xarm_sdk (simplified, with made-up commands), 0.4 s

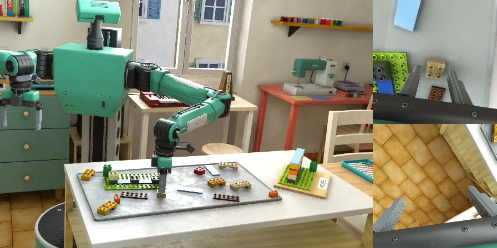R 633 -87 1000, 0 1 -100, 0 100 1, 110. L 624 420 827, 1 0 -100, 99 16 1, 46. Base. Camera 2073 569 1514, -95 -6 -29, -9 99 9
right.set_servo_cartesian([632.9, -86.9, 999.7, 179.7, 0.2, 180.0])
right.set_gripper_position(850)
left.set_servo_cartesian([624.4, 419.7, 827.3, 179.7, 0.0, 99.3])
left.set_gripper_position(353)
base.move(0.0, 0.0, 0.0)

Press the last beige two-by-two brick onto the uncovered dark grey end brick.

right.set_servo_cartesian([633.2, -86.7, 999.7, 179.7, 0.2, 180.0])
left.set_servo_cartesian([624.3, 419.1, 805.8, 179.9, -0.3, 98.9])
